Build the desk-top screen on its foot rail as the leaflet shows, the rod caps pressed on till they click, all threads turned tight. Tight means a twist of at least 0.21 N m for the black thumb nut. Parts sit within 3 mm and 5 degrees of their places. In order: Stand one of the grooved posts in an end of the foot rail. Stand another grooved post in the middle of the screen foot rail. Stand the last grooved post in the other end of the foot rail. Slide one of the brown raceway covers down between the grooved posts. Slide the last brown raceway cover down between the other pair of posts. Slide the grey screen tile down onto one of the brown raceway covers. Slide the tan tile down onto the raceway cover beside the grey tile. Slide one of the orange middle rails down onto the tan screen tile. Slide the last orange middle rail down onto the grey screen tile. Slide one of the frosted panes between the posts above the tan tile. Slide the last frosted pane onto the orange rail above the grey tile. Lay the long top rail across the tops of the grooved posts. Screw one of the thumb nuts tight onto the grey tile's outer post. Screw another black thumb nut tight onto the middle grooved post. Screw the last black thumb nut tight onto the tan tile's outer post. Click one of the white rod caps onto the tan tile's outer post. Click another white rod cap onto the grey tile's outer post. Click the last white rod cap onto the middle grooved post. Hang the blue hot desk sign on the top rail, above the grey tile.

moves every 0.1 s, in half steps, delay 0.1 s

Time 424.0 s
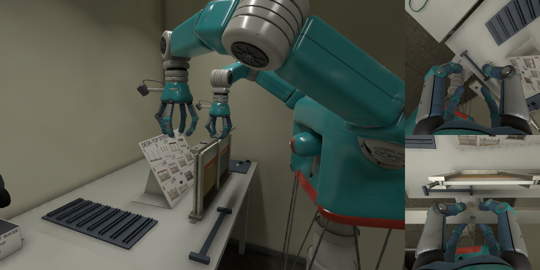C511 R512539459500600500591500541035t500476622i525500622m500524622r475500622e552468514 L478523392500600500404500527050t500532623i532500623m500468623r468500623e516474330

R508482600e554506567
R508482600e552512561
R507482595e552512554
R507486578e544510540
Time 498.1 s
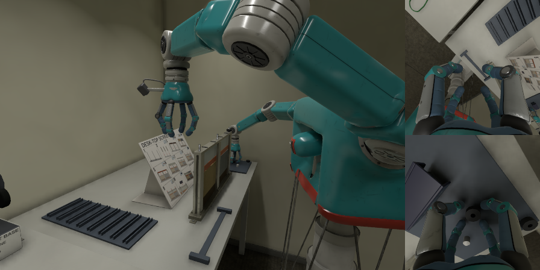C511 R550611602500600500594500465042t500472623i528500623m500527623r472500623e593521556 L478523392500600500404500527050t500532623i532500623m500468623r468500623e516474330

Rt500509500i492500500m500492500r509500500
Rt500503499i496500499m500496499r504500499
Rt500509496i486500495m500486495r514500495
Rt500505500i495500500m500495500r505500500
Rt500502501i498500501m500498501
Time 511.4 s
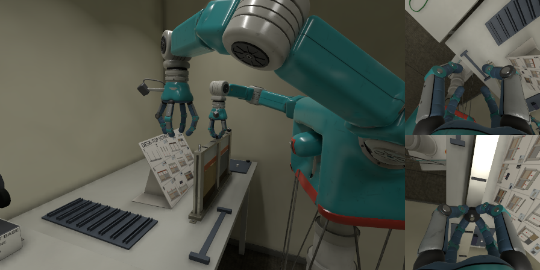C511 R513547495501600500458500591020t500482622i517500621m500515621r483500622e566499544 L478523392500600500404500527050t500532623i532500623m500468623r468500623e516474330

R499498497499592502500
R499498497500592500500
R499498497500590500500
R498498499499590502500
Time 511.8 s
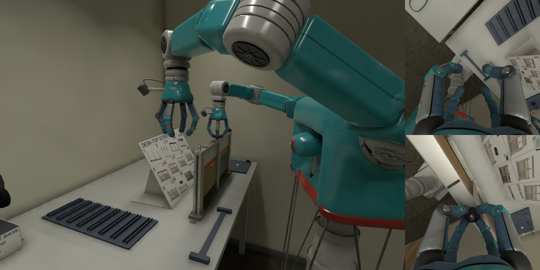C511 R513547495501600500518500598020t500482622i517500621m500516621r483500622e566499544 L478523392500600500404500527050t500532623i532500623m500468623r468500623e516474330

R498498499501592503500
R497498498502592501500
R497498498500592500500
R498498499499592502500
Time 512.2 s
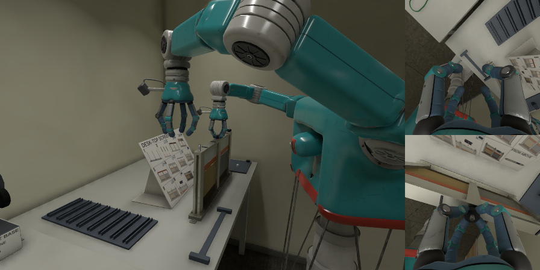C511 R513547495500600500577500564020t500483621i517500621m500516621r483500622e566498544 L478522391500600500404500527050t500532623i532500623m500468623r468500623e516474330

R498498499499592502500
R496496500500590500500
R497498501500590500500m499474483r525501485
R497498501499592502500m499474483
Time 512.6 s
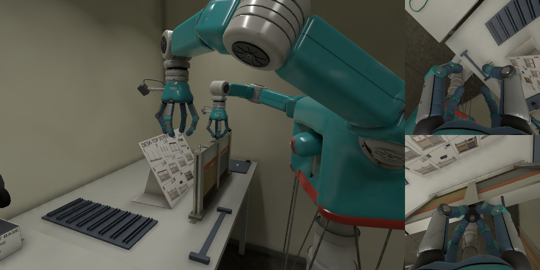C511 R513547495501600500600499501020t500483621i517500621m500516621r483500622e566497544 L478523391500600500404500527050t500532623i532500623m500468623r468500623e516474330

R497498501499592502500m499474483r525501485
R497498501500592500500i475501484m499474483r525501485
R497498501500592500500i475501484m499474483r525501485
R497498501500592500500i475501484m499474483r525501485
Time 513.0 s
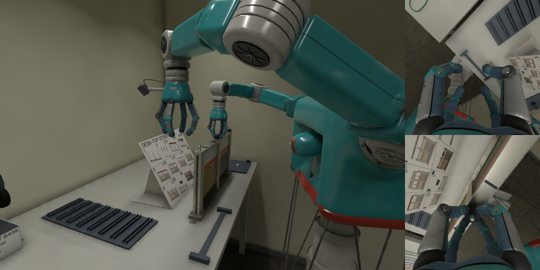C511 R513547495500600500577500436020t500483621i517500622m500516621r484500622e567496544 L478523391500600500404500527050t500532623i532500623m500468623r468500623e516474330

R499498502500592500500i475501484m499474483r524501485
R499498502500592500500i475501484m499474483r524501485
R499498502499592502500i475501484m499474483r524501485
R499498502499592502500i475501484m499475483r524501485
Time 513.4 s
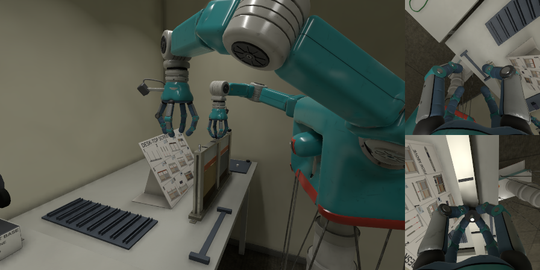C511 R513548495500600500518500402020t500483621i517500622m500516621r484500622e567495543 L478523391500600500404500527050t500532623i532500623m500468623r468500623e516474330

R499498502500592500500i475501484m499475483r524501485
R499498502500568500500i475501484m499475483r524501485
R499498502500530500500i475501484m499475483r524501485
Ri475501484m499475483r524501485
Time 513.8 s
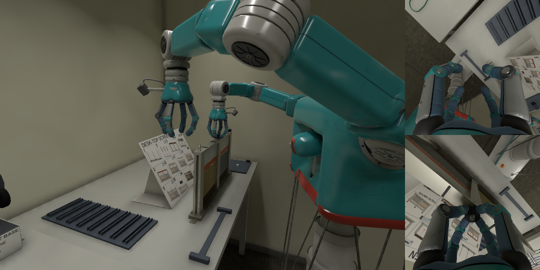C511 R513548495500600500457500410020t500482621i517500622m500516621r484500622e567495543 L478523391500600500404500527050t500532623i532500623m500468623r468500623e516474330

Ri475501484m499475483r524501485
Rt500515492i476501485m499476484r523501486
R500498500500496500500t500508497i487501494m499487494r512501494
R500498500500492500500t500499500i499500500m500500501r500500501
R500498500500486500500t500499500i501500500m500502500r499500500
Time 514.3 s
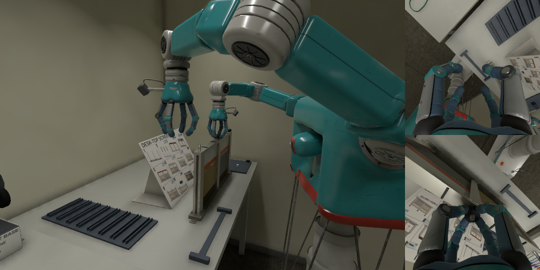C511 R513548495500600500455500411020t500482622i517500622m500516621r484500622e567495543 L478523391500600500404500527050t500532623i532500623m500468623r468500623e516474330

R500500500500478500500t500498500i502500500m500503500r497500500
R502500501500454500500t500497499i503500499m500503499r497500499
R502498501500422500500m500503500r497500500
R502496501502404501500t500498500i502500500
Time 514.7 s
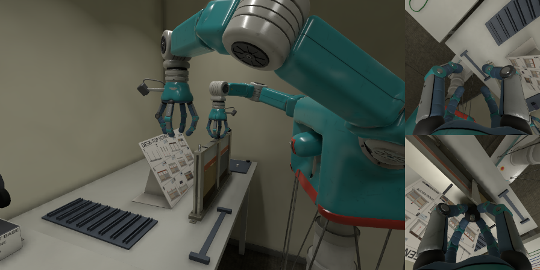C511 R513548495501600500474500403026t500479622i521500622m500519622r481500622e566495543 L478523391500600500404500527050t500532623i532500623m500468623r468500623e516474330

R502496501502400501500t500499500m500501500e500500500
R503498499500398500500t500501500r499500500
R503498499500398500500t500499500i502500500m500503500r497500500
R503498499500398500500t500498501i502500501m500503501r496500501
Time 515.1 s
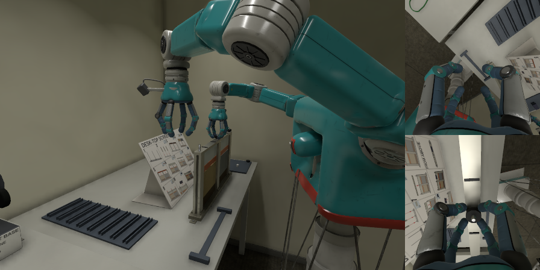C511 R513548495500600500555500417030t500478622i522500622m500521622r479500622e566497544 L478523391500600500404500527050t500532623i532500623m500468623r468500623e516474330

R503496499500398500500m500503501
R501496498500398500500i502500501m500502501
R501498498502398501500t500499500m500502500r498500500
R502498501502398501500t500499500m500502500
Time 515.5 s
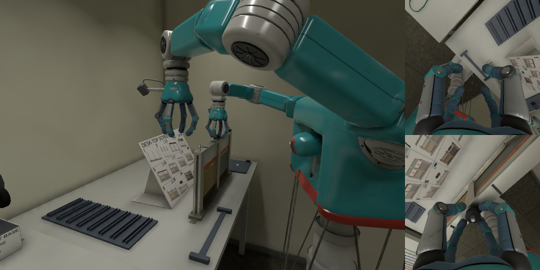C511 R513548495500600500595500470035t500476622i524500623m500524623r476500623e566498544 L478523391500600500404500527050t500532623i532500623m500468623r468500623e516474330

R503498499501398498500t500499501i501500500e498500499
R503496499501398498500
R503496499500398500500
R502498501500398500500
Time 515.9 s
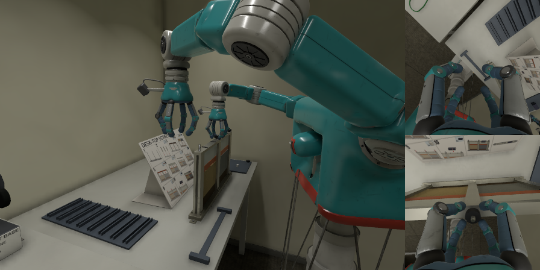C511 R513548495501600500589499545037t500475623i525500623m500525623r474500623e566499544 L478523391500600500404500527050t500532623i532500623m500468623r468500623e516474330

R502498501500398500500
R503496499500398500500
R503498499500398500500
R503498499500398500500
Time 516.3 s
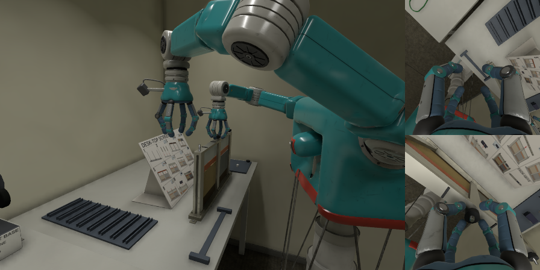C511 R513548495500600500532500595038t500474623i526500623m500526623r474500623e565501544 L478523391500600500404500527050t500532623i532500623m500468623r468500623e516474330

R501496498502398501500
R503498499502398501500e500500500
R502498501500398500500
R502496501500400500500
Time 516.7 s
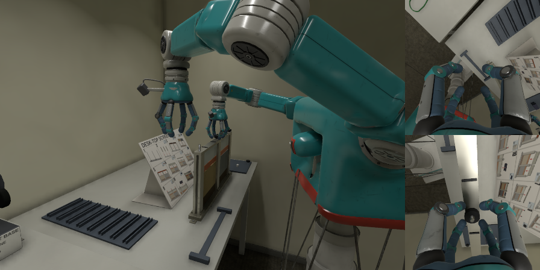C511 R513548495500600500456500590038t500474623i526500623m500526623r474500623e565503544 L478523391500600500404500527050t500532623i532500623m500468623r468500623e516474330

R503498499500400500500
R503498499501398498500
R503498499501398498500
R501496498500398500500
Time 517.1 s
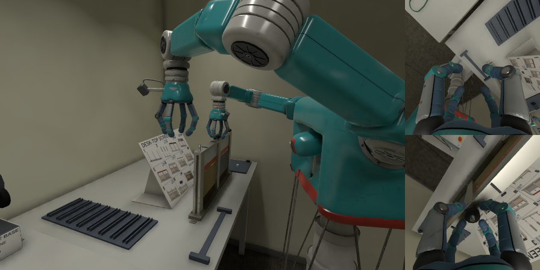C511 R513548495500600500403500525038t500474623i526500623m500526623r474500623e565505544 L478523391500600500404500527050t500532623i532500623m500468623r468500623e516474330

R501496498502398501500
R502496501502424501500
R502498501500466500500
hold
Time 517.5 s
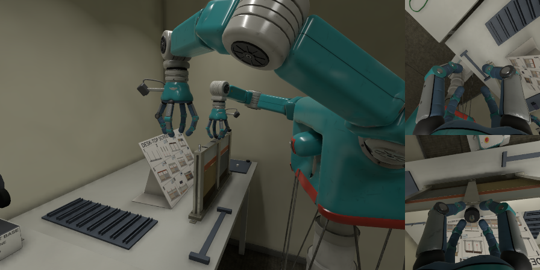C511 R513548495500600500406500466038t500474623i526500623m500526623r474500623e565506544 L478523391500600500404500527050t500532623i532500623m500468623r468500623e516474330

hold
Rt500502499i499500500
R503498499500504500500t500506499i495500500m500492500r505500500e503494502
R503498499500508500500t500505500m500491500
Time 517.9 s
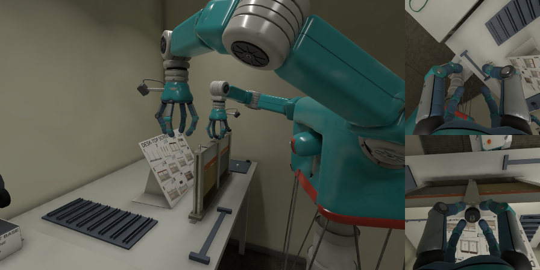C511 R513548495500600500407500463037t500475623i525500623m500526623r474500623e565506544 L478523391500600500404500527050t500532623i532500623m500468623r468500623e516474330

R503496499500514500500t500504500i495500500m500496500
R503496499500520500500t500504500i495500500m500496500r505500500
R502496501500530500500t500504500i495500500r505500500
R502498501500544500500t500501499i497500499m500498499r502500499
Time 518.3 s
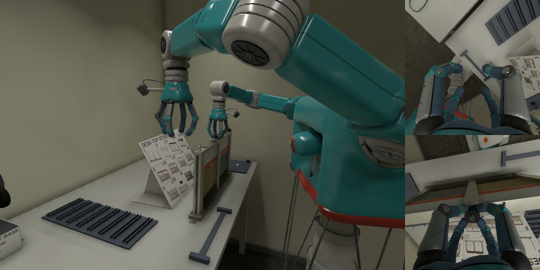C511 R513548495500600500403500475024t500481623i519500623m500519623r480500623e565505544 L478523391500600500404500527050t500532623i532500623m500468623r468500623e516474330

R501498498500570500500t500508496i488500494m500487494r512500494
R501498498500594500500t500515492i478500487m500477487r521500488
R500496500499604502500t500518490i474500484m500474484r525500485
R502496501499606502500t500512494i482500491m500482490r517500491
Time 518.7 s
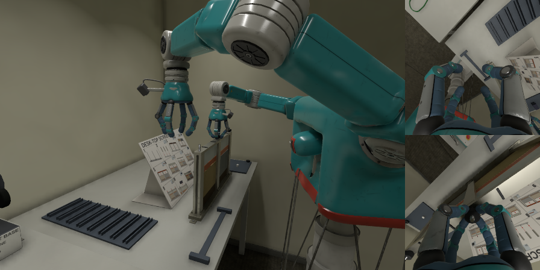C511 R513548495500600500409500542020t500483622i517500622m500516622r483500622e565504544 L478523392500600500404500527050t500532623i532500623m500468623r468500623e516474330

R503496499499608502500i483500491e504486500
R501496498500608500500
R501496498500606500500
R501496498499606502500
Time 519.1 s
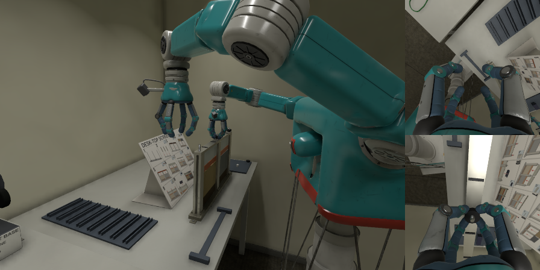C511 R513548495501600500459500591020t500483622i517500622m500517622r483500622e565502544 L478523392500600500404500527050t500532623i532500623m500468623r468500623e516474330

R503496499499608502500t500514492i480500488m500480488r519500489
R501496498500608500500t500516491i478500486m500477486r521500487
R501496498500606500500t500514492i480500488m500479488r519500489
R501496498499606502500t500512494i483500491m500482490r516500492e503488499
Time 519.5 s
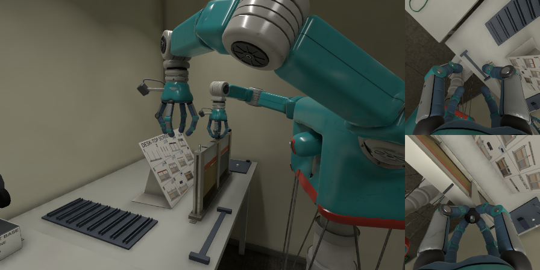C511 R513548495501600500538499593020t500483622i517500622m500517622r483500622e565502544 L478523392500600500404500527050t500532623i532500623m500468623r468500623e516474330

R501496498499608502500t500513493i481500489m500479488r519500490
R501496498500608500500t500515492i478500487m500477486r521500488
R501496498500606500500t500514493i480500489m500479488r519500490
R501496498499606502500t500515492i478500487m500477486r521500488
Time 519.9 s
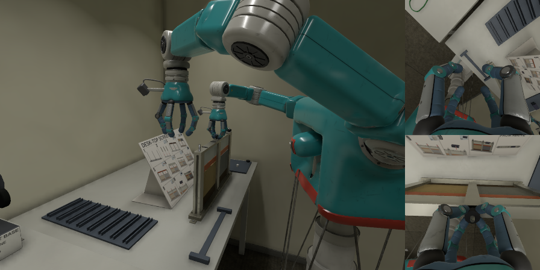C511 R513548495501600500593499536020t500483622i517500622m500517622r483500622e566500544 L478523392500600500404500527050t500532623i532500623m500468623r468500623e516474330

R501496498499608502500t500517490i476500485m500474484r523500486
R501496498500608500500
R500496500500606500500e503488499
R500496500499606502500
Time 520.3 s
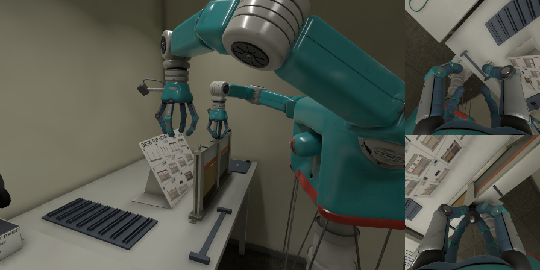C511 R513548495501600500590500457020t500483622i517500622m500517622r483500622e566499544 L478523392500600500404500527050t500532623i532500623m500468623r468500623e516474330

R501496498499608502500
R500496500500608500500
R500496500500606500500
R501496498500606500500
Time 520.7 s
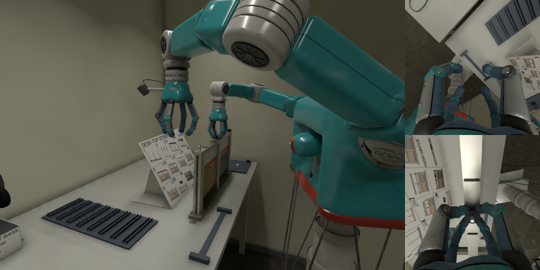C511 R513548495500600500531500405020t500483622i517500622m500517622r483500622e567497544 L478523392500600500404500527050t500532623i532500623m500468623r468500623e516474330

R500496500499608502500e504488500
R500496500499600502500t500515492i479500488m500478487r520500489
R500496500500562500500t500516491i477500486m500476485r521500488
R500496500500522500500t500517490i476500485m500474483r523500486
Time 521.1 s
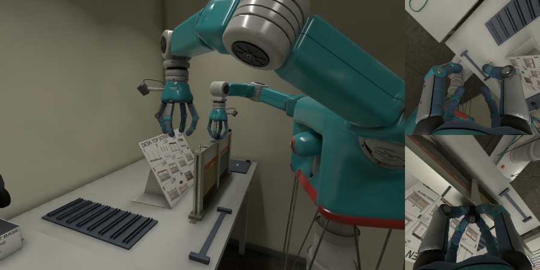C511 R513548495500600500459500409020t500483622i517500622m500517622r483500622e567495543 L478523391500600500404500527050t500532623i532500623m500468623r468500623e516474330

hold
hold
R500496500500496500500t500513493i481500489m500480488r518500490
R500496500500490500500t500505498i493500497m500493497r506500497
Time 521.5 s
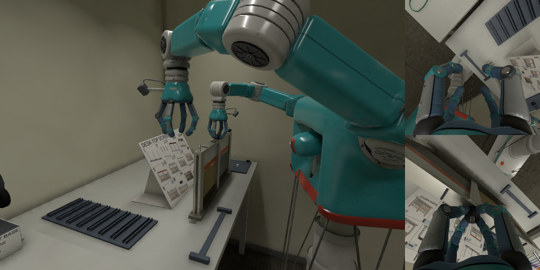C511 R513548495500600500456500410020t500483622i517500622m500516622r483500622e567495543 L478523392500600500404500527050t500532623i532500623m500468623r468500623e516474330

R500496500500482500500t500499500i501500500m500501500r499500500
R503496499500470500500t500498500i502500500m500502500r498500500
R503496499502436501500t500497500i503500500m500503500r497500500
R502496501502406501500t500496500i503500500m500504500r496500500
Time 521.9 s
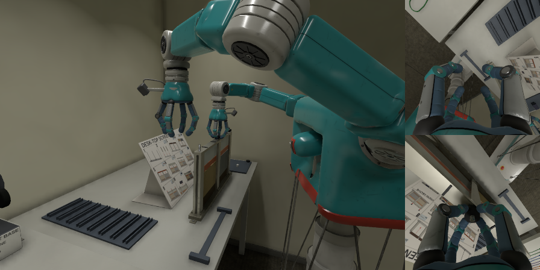C511 R513548495500600500473500404025t500480622i519500622m500519622r481500622e567495543 L478523392500600500404500527050t500532623i532500623m500468623r468500623e516474330

R503498499500392500500t500495500i506500500m500506500r495500500
R503498499501390498500r495500501e498502499
R502498501503390499500t500498501m500504501
R503496499500390500500t500499501i502500501
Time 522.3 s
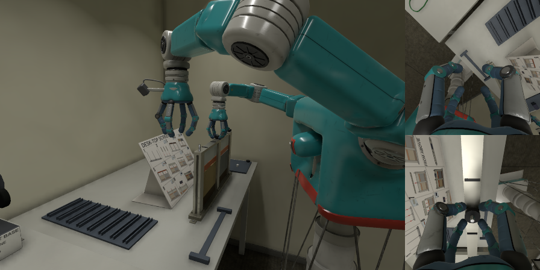C511 R513548495500600500551500414035t500476622i524500622m500524622r476500622e567496544 L478523392500600500404500527050t500532623i532500623m500468623r468500623e516474330

R503498499500390500500
R503498499500392500500t500499500
R503498499500392500500
R500496500502390501500
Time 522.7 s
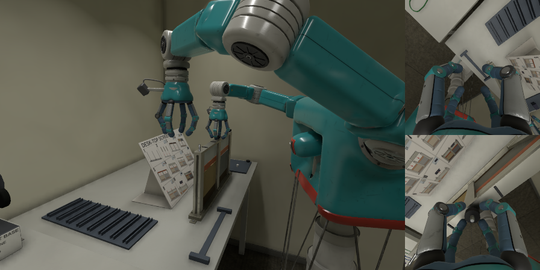C511 R513548495500600500598500480037t500475623i526500623m500525623r475500623e566498544 L478523392500600500404500527050t500532623i532500623m500468623r468500623e516474330

R502496501502390501500
R503496499500390500500e500500500
R503498499500390500500
R503496499502390501500
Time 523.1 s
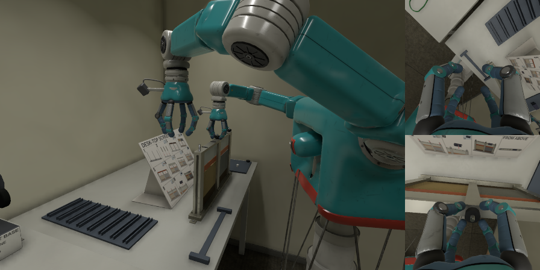C511 R513548495500600500581500559038t500474623i526500623m500526623r475500623e566500544 L478523392500600500404500527050t500532623i532500623m500468623r468500623e516474330

R503498499503390499500
R501498498501390498500
R502498501500392500500
R502496501500392500500
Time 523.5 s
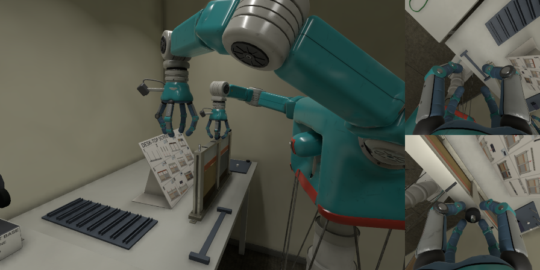C511 R513548495500600500510500599038t500474623i526500623m500526623r475500623e565501544 L478523391500600500404500527050t500532623i532500623m500468623r468500623e516474330

R503496499500390500500
R503498499500390500500e500502500
R502498501502390501500
R502496501502390501500
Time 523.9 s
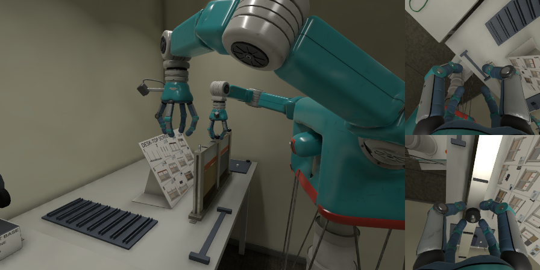C511 R513548495500600500433500575038t500474623i526500623m500526623r475500623e566503544 L478523391500600500404500527050t500532623i532500623m500468623r468500623e516474330

R503496499501390498500
R503496499501390498500
R501498498500390500500
R501498498500398500500
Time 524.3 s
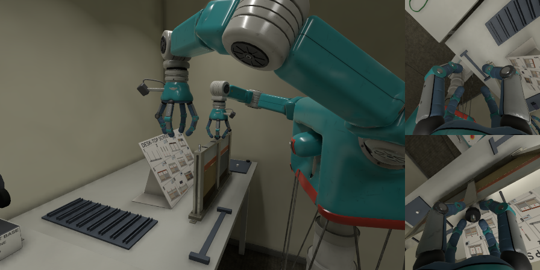C511 R513548495500600500400500501038t500474623i526500623m500526623r475500623e565505544 L478523391500600500404500527050t500532623i532500623m500468623r468500623e516474330

R503496499500438500500
R503498499500478500500
hold
hold
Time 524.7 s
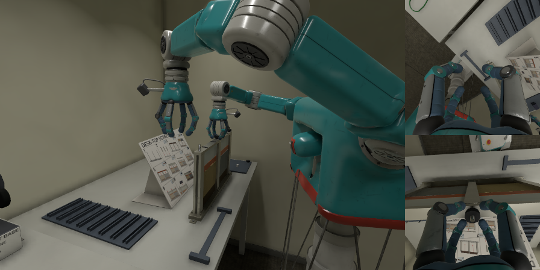C511 R513548495500600499407500463038t500474623i526500623m500526623r475500623e565506544 L478523391500600500404500527050t500532623i532500623m500468623r468500623e516474330

R502496501502504501500t500504500i495500500m500495500r504500500
R502496501502510501500t500505500
R503496499500514500500t500505500i494500500m500494500r504500500e502494501
R503498499500518500500t500505500i494500500m500494500r505500500
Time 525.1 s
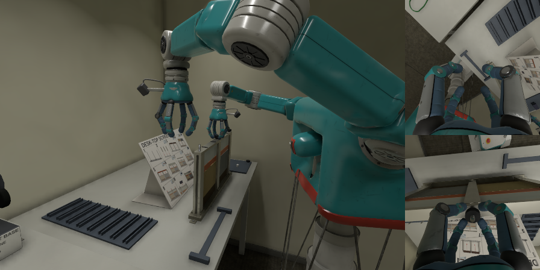C511 R513548495500600500406500467031t500478623i522500623m500522623r478500623e565506544 L478523391500600500404500527050t500532623i532500623m500468623r468500623e516474330

R503498499500530500500t500505500
R502498501500544500500t500502499i497500498m500497498r502500499
R502498501500570500500t500507496i488500494m500487493r511500494
R502498501500594500500t500514492i479500488m500478487r521500488
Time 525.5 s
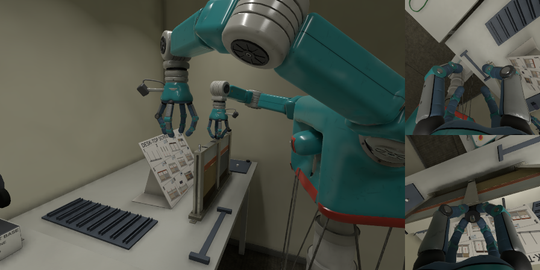C511 R513548495500600500400500495024t500481623i518500623m500519623r480500623e565505544 L478523391500600500404500527050t500532623i532500623m500468623r468500623e516473330

R503496499499604502500t500515491i477500486m500476486r523500487e503488499
R503496499499608502500t500517491i474500484m500473484r524500486
R503494499499608502500t500514492i477500486m500476486r522500488
R502494501498606499500t500516491i475500484m500474484r524500486
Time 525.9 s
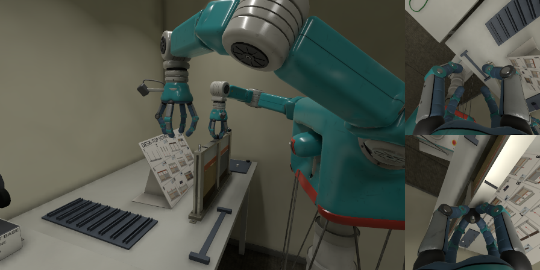C511 R513548495500600500426500567020t500484622i517500622m500517622r483500621e565503544 L478523391500600500404500527050t500532623i532500623m500468623r468500623e516474330

R503494499498606499500t500514492i478500487m500477487r521500488
R503494499499608502500t500515491i476500485m500475485r523500487
R504494500501608503500t500516491i475500484m500474484r524500486
R504494500500606500500e501488498
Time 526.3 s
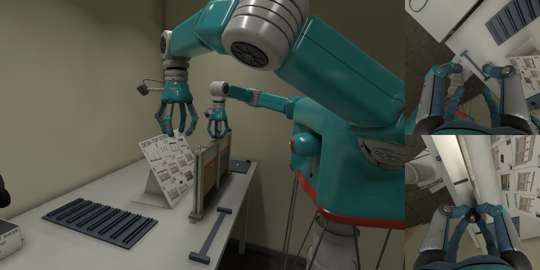C511 R513548495500600500498500600020t500483622i517500622m500517622r483500621e565502544 L478523392500600500404500527050t500532623i532500623m500468623r468500623e516474330

R504496500500606500500
R504494500499608502500
R504494500499608502500
R504496500500606500500
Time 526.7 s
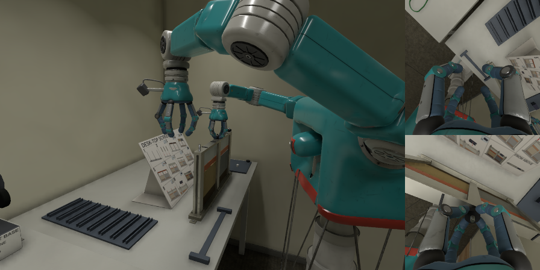C511 R513548495500600500571500570020t500483622i517500622m500517622r483500622e566501544 L478523392500600500404500527050t500532623i532500623m500468623r468500623e516474330

R503494499500606500500e501488498
R504494498500608500500
R504494498499608502500
R504496498499606502500t500515492i477500487m500477487r521500488
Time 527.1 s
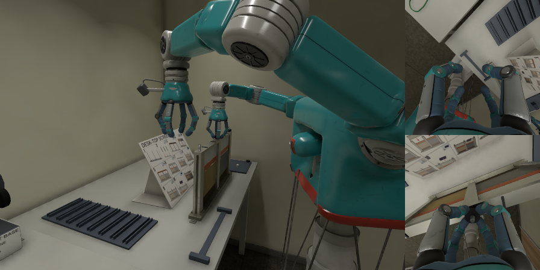C511 R513548495500600500600500496020t500483622i517500622m500517622r483500622e566499544 L478523392500600500404500527050t500532623i532500623m500468623r468500623e516474330

R504496498499606502500t500517491i475500485m500475485r524500486
R504494498498606499500
R504494498498606499500e501490498
R504496498500608500500
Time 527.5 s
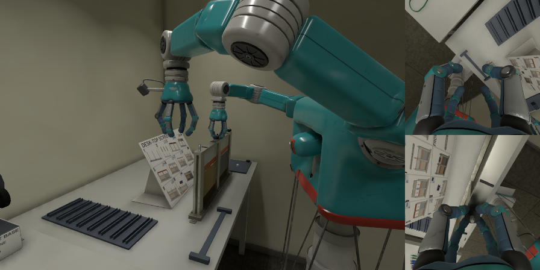C511 R513548495500600500567499425020t500483622i516500622m500517622r483500622e566498544 L478523392500600500404500527050t500532623i532500623m500468623r468500623e516474330

R504496498499608502500
R504496498499606502500
R503496499500606500500e501490498
R501496498500600500500
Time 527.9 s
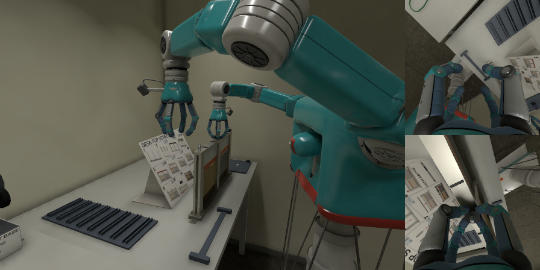C511 R513548495500600500492500400020t500483622i516500622m500517622r482500622e567496544 L478523392500600500404500527050t500532623i532500623m500468623r468500623e516474330

R503496499500562500500t500514492i478500487m501478488r521500488
Rt500511494i483500491m501482491r517500492
R501496498500504500500
Rr517500491
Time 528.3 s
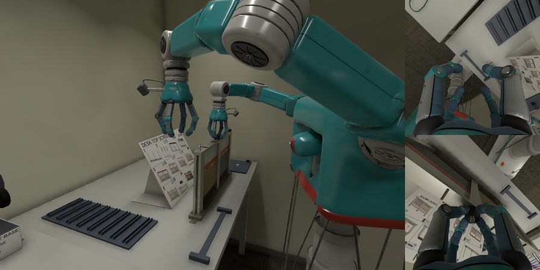C511 R513548495500600500456500410021t500483622i517500622m500517622r482500622e567495543 L478523392500600500404500527050t500532623i532500623m500468623r468500623e516474330

R503496499
Rt500510495i486500493m500485493r514500493
R503496499500496500500t500503499i495500498m500495498r505500498
R503496499500490500500t500499500i501500500m500501500r499500500
R503496499500482500500t500498500i502500500m500502500r498500500
